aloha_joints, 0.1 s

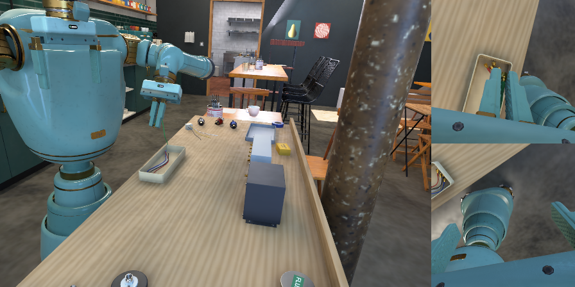R joints 125 53 -92 119 -109 124 -156, 385 -224 1161, 0 0 -100, 0 -100 0, 110. L joints 85 30 -77 118 101 -84 -136, 422 -8 1022, 13 -49 -86, -92 -38 7, 7. Torso joints 330. Base. Camera 947 -591 1255, -45 82 -35, 87 50 5
[1.476, 0.528, -1.349, 2.057, 1.769, -1.466, -2.371, 0.07, 2.187, 0.925, -1.599, 2.069, -1.895, 2.169, -2.721, 1.00, 0.330, 0.000, 0.000, 0.000]

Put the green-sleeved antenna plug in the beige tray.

[1.452, 0.520, -1.356, 2.042, 1.739, -1.454, -2.386, 0.04, 2.187, 0.926, -1.600, 2.069, -1.895, 2.168, -2.722, 1.00, 0.330, 0.000, 0.000, 0.000]
